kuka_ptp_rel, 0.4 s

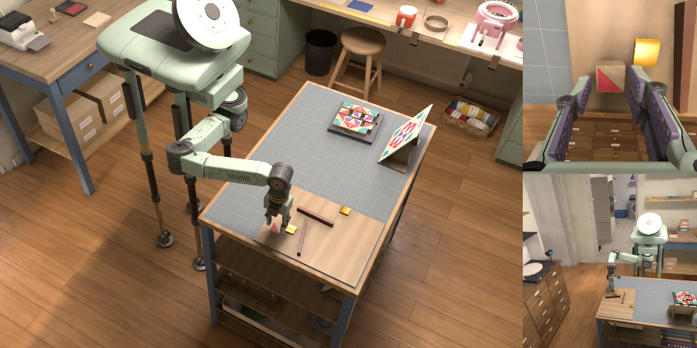R joints 90 104 -77 100 -74 100 -82, 612 -302 59, 0 0 -100, 100 8 0, 44. Torso joints 581. Base. Camera 1055 -1203 1455, -32 57 -75, 86 51 2

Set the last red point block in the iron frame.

PTP_REL {A1 0.19, A2 -1.00, A3 -1.10, A4 0.99, A5 -1.08, A6 -1.07, A7 0.32}
